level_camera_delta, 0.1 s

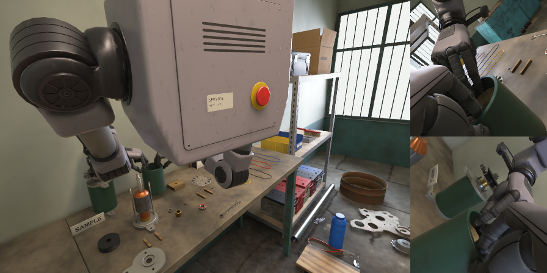R -232 408 887, -37 89 28, -91 -28 -31, 0, tips 15 40 123, 21 53 125, 5 55 124, -12 43 56, -28 40 50. L -326 406 856, 21 95 22, -90 28 -34, 0, tips 14 -41 123, 21 -54 126, 5 -57 125, -12 -42 56, -28 -39 51. Base. Camera 556, -2 29 96, 100 6 0

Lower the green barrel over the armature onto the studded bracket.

R498496503500500500500t509542472i498477487m500479486r500500500l500499501 L498497503500500500500t509458473i498527485m500520487r500501500l500500500 B500500500
